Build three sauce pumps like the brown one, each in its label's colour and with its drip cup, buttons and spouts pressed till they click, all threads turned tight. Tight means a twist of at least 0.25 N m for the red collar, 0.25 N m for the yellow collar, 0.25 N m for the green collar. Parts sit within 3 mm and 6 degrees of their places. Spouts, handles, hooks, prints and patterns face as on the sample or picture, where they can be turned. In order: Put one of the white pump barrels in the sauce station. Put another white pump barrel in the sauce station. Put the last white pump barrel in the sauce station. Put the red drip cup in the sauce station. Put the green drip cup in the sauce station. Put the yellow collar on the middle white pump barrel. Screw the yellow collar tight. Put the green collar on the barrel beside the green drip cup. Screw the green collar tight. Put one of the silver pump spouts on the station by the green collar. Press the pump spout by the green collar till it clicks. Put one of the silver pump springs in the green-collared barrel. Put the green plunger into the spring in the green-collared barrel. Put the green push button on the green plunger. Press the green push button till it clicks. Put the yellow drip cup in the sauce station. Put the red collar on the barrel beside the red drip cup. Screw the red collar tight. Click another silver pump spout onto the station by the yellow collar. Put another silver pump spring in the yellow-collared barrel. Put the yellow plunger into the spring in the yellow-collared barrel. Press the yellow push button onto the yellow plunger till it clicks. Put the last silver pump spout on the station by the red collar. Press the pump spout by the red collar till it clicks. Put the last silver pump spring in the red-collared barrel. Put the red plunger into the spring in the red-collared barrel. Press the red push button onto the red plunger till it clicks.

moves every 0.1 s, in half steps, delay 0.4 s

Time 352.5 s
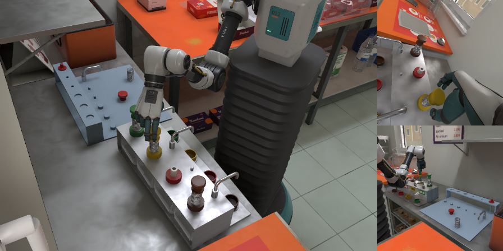C542 R485709468500600500482500402054t515512624i524581625m506581625r490540563l478540556e533704538

R496456509501504502500t500511500i500490500m500490500l500499502
R486460525501510502500t501513499i500494500m500495500r500500499l501499501
R470474548500520500500t500503500r499500500
R450484573500530500500t500502500i500496500m500497500
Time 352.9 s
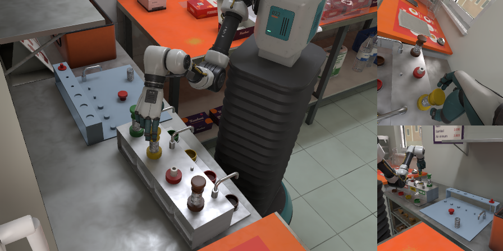C542 R485707468500600500482500402054t515512624i524581625m506581625r490540565l478540558e532703537

R438492590502536501500t501514497i499491498m500491498r500500499l500500499
R434494598502540501500t500502500i500497500m500497500r500500501l500500501
R436498595502540501500t501514497i499493499m500493499r500500499l500500499
R437502593502538501500t500494502i501502501m500502502r500500501l500500501
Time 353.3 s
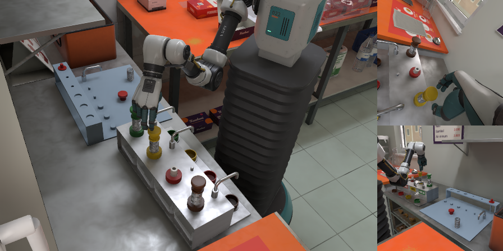C542 R480701474500600500473500404039t515521624i524575625m506575625r490540566l479539559e526703541

R436504595502538501500m500502501
R436506595502540501500
R436508595502540501500
R438512595501540502500
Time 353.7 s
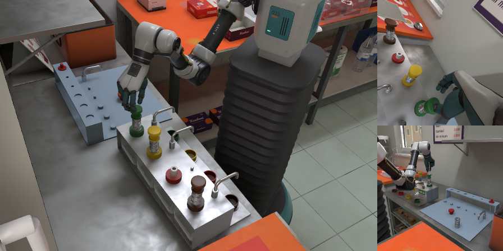C542 R466701494499600502447501415020t516532622i523567624m506567624r490540565l479539559e515707558

R438516595501540504500
R440524596501540504500
R442534589501538502500
R443544585500538500500
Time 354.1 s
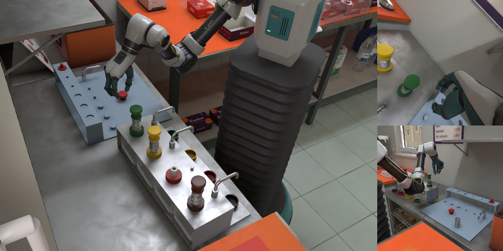C542 R452703513499600503426502433032t515523625i524570625m506570625r490540566l478539560e504704581

R442554581502538499500
R438560576502538499500
R436560574502538501500
R437554576502538501500
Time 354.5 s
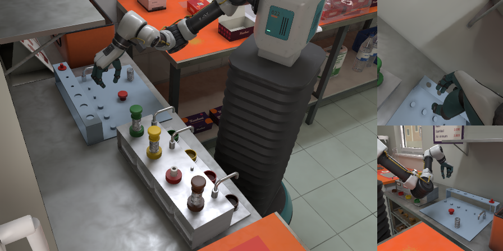C542 R438709532499600504410501456032t515523625i524570625m506570625r490540566l478539560e498696605

R441546584502538501500
R445536591502540501500
R449526598501540504500
R454518601499540504500
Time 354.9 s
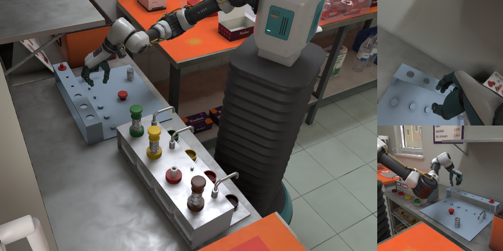C542 R425722548501600505402502481032t515523625i524570625m506571625r490540566l478539560e497692613

R460514607497538505500
R465512610495538505500
R469516611495534505500
R473524608493526506500
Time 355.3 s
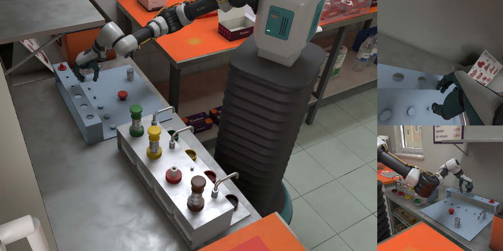C542 R413729566501600505400501509032t515523625i524570625m506571625r490540566l478539560e495685620

R477540596495514504500
R483558580495500504500
R491568555497490503500
R497562532499484502500
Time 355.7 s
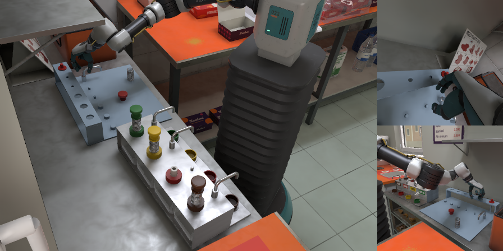C542 R405733588499600502406498534032t515523625i524570625m506571625r490540566l478539560e493670630

R501542510501486502500
R504518501
hold
hold
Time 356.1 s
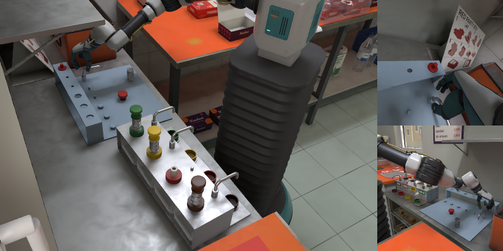C542 R401746603497600499406498533032t515523625i524570625m506571625r490540566l478539560e496675632

hold
hold
R502510499
R502522499t500507500i500494500m500494500
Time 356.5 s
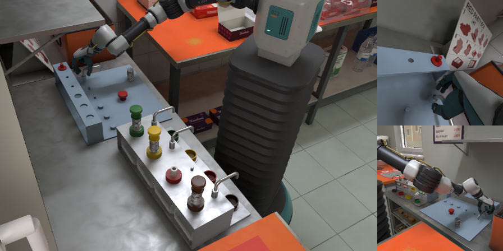C542 R401750604497600499404497528032t515523625i524570625m506571625r490540566l478539560e497678631

R504528499t500513500i500488500m500488500
R501522498t500513500i500488500m500488500
R503512497t500504499i499498499m500498499
R504502499t501508496i499498498m500499498r500500498l501500498
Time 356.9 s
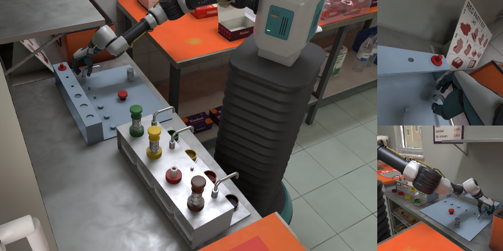C542 R401753604497600499404497528029t515525625i524569625m506569625r490540566l478539560e498682629

Rt502516494i498495497m500496497r500500497l501500497
Rt502518494i498491497m500493497r500500497
Rt501516494r500500497l501500497
Rt501516494i499491497m500493497r500500497
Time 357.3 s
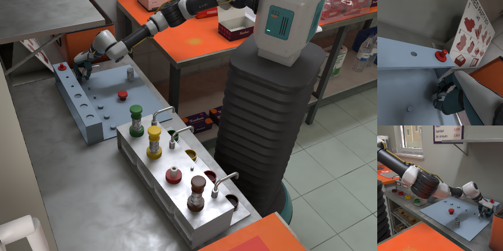C542 R401756604497600499404497528013t515533624i524562625m506561625r490540566l479539559e499686627

Rr500500497l501501498
Rr500500497l500500498
hold
Rr500501497l500500498
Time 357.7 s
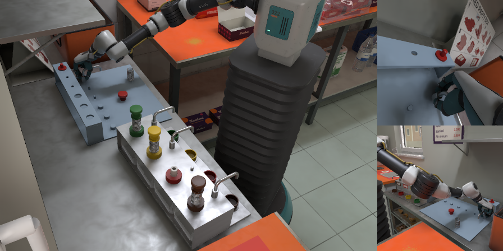C542 R401756604497600499404497528011t515535623i524562625m506561624r490540562l479539556e499686627

hold
R502486499
R502468499r500501499l500501499
R506456492
R513456482
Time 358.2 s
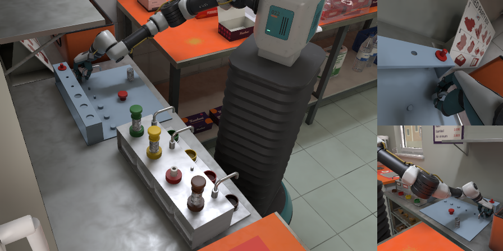C542 R401756604497600499404497528011t515535623i524561625m506561624r490541558l479539553e499686627

R528460461500502500500t501513496i498493498m499494498r499501499l500501499
R543456440501504498500t501510497i498494499m499496499
R551450423501504498500t501511496m500495498r500501499l500501499
R553446416501504498500t502514496i499492498m500494498r500501499
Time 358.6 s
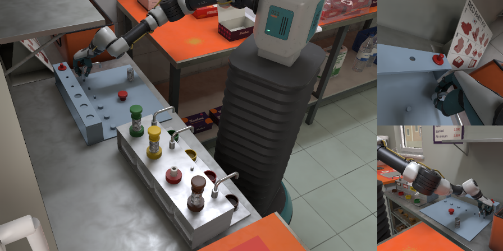C542 R401750602496600499404497528011t515535623i524561625m506561624r490541557l478540552e498678631

R548444413t502516495i499491497m500493497
R540440414499502496500t502517494
R534436415498502499500t502518494i498489497m500492497
R529430419
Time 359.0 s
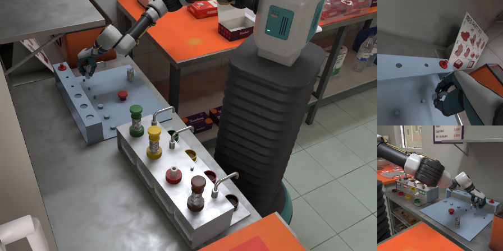C542 R411741588497600499405497531012t515534624i524562625m506561625r490543556l478542551e495670633

R529430421500502500500
R533432418502504499500
R536438415
R537444410
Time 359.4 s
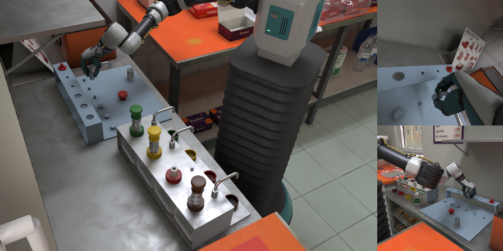C542 R418729572498600499405498532011t515535624i524561626m506561625r490543556l478542551e495678628

R536452409
R536458409
R533470420
R526488438
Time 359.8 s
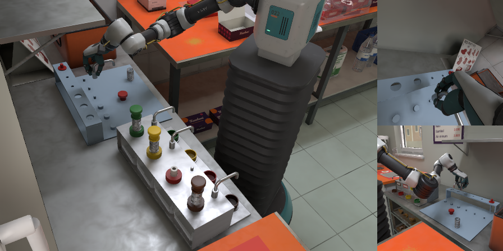C542 R425716555498600499406498534011t515535624i524561626m506561625r490543556l478542551e498696606

R516500462
hold
hold
hold
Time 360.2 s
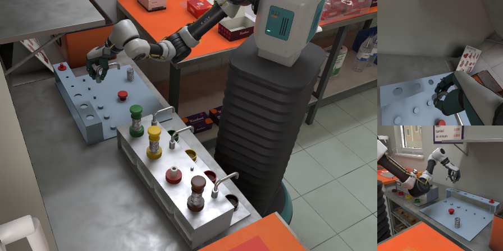C542 R431711538498600500406498534011t515535624i524561626m506561625r490543556l478542551e503704581

hold
B499501501
B494506508
R504496499 B485514520
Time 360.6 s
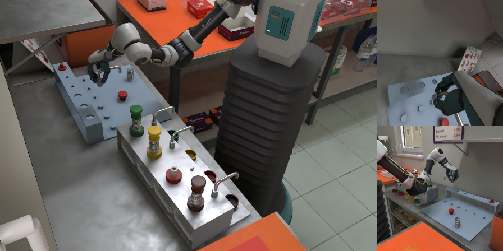C542 R432711536498600500406498534011t515535624i524561626m506561625r490543556l478542551e504705578

B475524533
B467531543
R513490502 B463534547
B464533546
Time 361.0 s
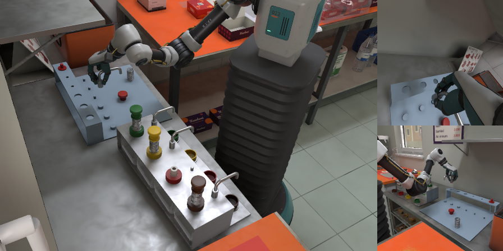C542 R435712533498600500405499532011t515535624i524561626m506561625r490543556l478542551e508705577

B470528539
B479519528
B490509515
hold
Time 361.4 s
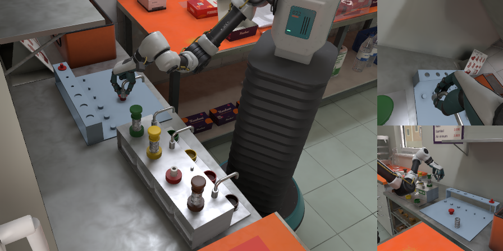C542 R463711517497600499402498519011t515535624i524561626m506561625r490543556l478542551e526705570

hold
hold
R508492500500500500500
hold
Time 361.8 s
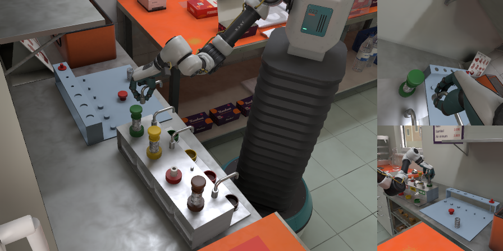C542 R472711512498600499401498514011t515535624i524561626m506561625r490543556l478542551e533704568

hold
hold
hold
hold
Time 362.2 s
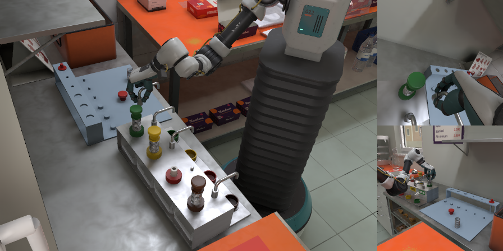C542 R471711512498600499401498514011t515535624i524561626m506561625r490543556l478542551e533705568

hold
R515478487501500502500
R531462470501502504500
R552454443502504506500
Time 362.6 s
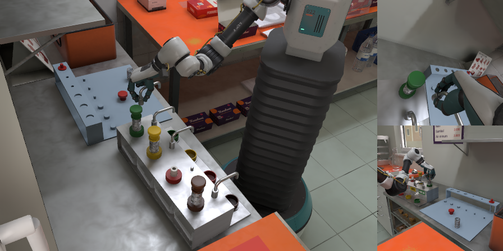C542 R471712512498600499401499514011t515535624i524561626m506561625r490543556l478542551e533705568

R566460425502506506500
R575470412502506506500
R576482410t502517494i498489495
R574494410500502500500
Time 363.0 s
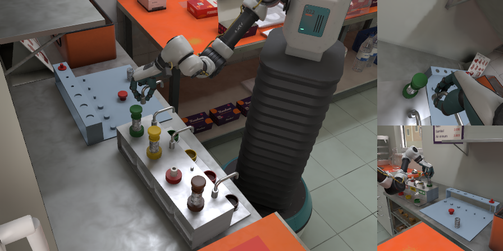C542 R476706506496600500401496515011t515535624i524561626m506561625r490543556l478542551e538705558

R573502413498500499500
R573514415499502496500
R574526416501504496500
R569538414501508496500
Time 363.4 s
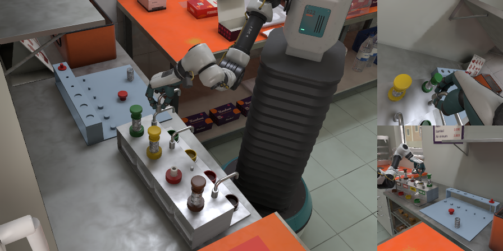C542 R491703488494600501402494518011t515534624i524561625m506560625r490543556l478542551e555701538

R563548413501508496500
R551556415499506496500
R540560422496502495500
R529558440497498497500
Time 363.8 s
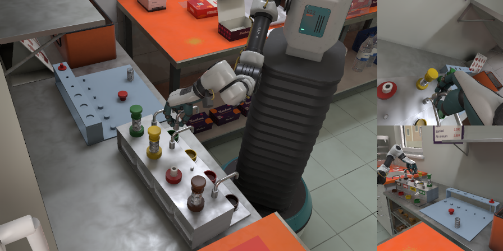C542 R506708470497600501402496521011t515534624i524561625m506560625r490543556l478542551e568696527

R518546462498494499500
R510526483498494499500
R505506496
R502498501
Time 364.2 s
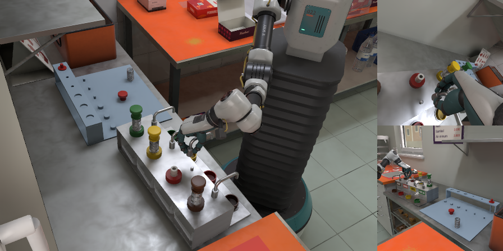C542 R515720455499600501403499523011t515534624i524561625m506560625r490543556l478542551e572688520

hold
hold
R502498501502500501500
R505502503504502501500
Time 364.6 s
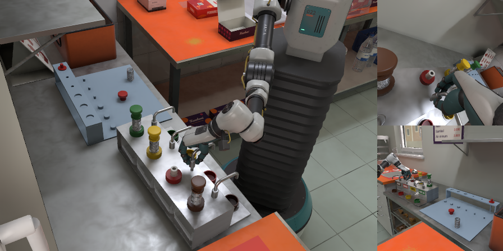C542 R516724452500600500402500521011t515534624i524561625m506560625r490543556l478542551e573688520

R505508503
R505510503
R502514501
R502514501
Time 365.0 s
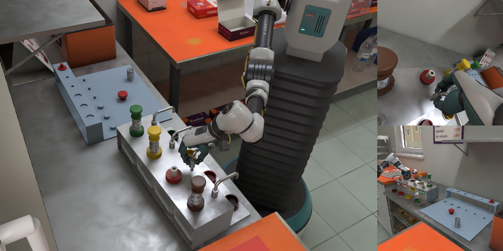C542 R516725452500600502402499521011t515534624i524561625m506560625r490543556l478542551e573687520

R502510501
hold
hold
hold
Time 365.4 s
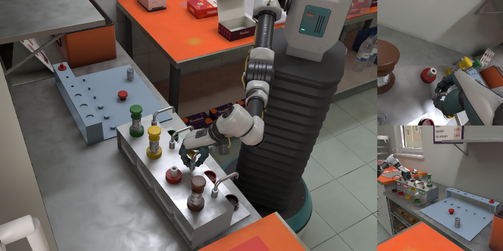C542 R516728452500600502402499522011t515534624i524561625m506560625r490543556l478542551e573688520

R502498501t501509498i499495499m500496499
R502500501t499500500i500499500m500499500
Rt500498500i500502500m500502500
R502498501t500497500i500504500m500504500
Rt500492500i500509500m500509500r500499502l500499501
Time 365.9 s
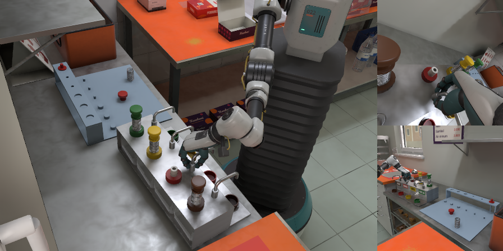C542 R516729452500600502402499522011t515534624i524561625m506560625r490543556l478542551e573688520

Rt500492500m500508500r500498506l501498505
Ri499504500m500504500r500499504l500499504
Rt500498500m500501500r500498504l501498504
Rr500499505l501499504
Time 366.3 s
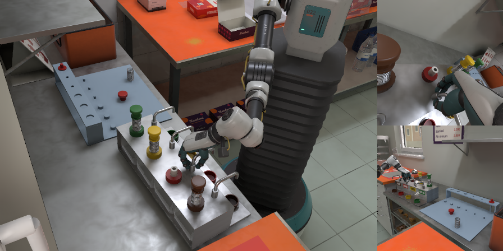C542 R516730452500600502402499522018t515531625i524564625m506564625r490543556l478542551e573688520

R502484501l501500504
R502460501
R502434501500498500500t501504499m500499500r500500502
R502414501500494500500t501510498i500497500m500496499r500500499l500500499
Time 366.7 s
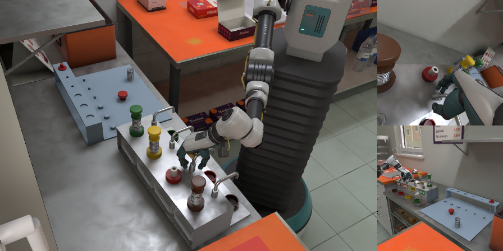C542 R516730452500600502402499522031t515524625i524570625m506570625r490540561l478539556e573688520

R502420501500484500500t500504499i500499500m500499500r500500501l500500501
R502442501500472500500t501509498i500496499m500496499r500501499l500500499
R503468503500464500500t500500501i500499500m500499500r500500501l500500501
R503480503500462500500t500506499i500496500m500496499r500500498l500500499
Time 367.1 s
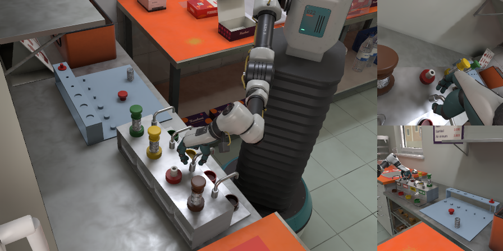C542 R516721452500600502402500521028t515526624i524570625m506569625r490540566l479540559e573686519

R503484503500460500500t499493502i500501501m500502501r500500501l500500501
R502486501500462500500m500502501
R502488501500462500500
R502490501500460500500
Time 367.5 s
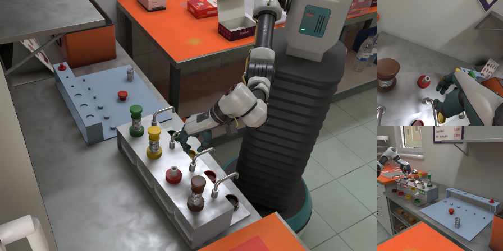C542 R516711452500600502400500501018t516532623i524567625m506566624r490540565l478539559e573689521

R502490501498460499500t500499500
R501490502498462499500
R501490502500462500500
R501492502500460500500
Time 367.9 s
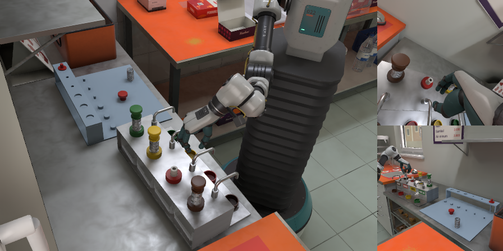C542 R516709453500600502404500474025t515527625i524567626m506567625r490540566l478539560e573694524

R502494501500460500500
R502496501498462501500
R502496501498462499500
R502496501499462498500
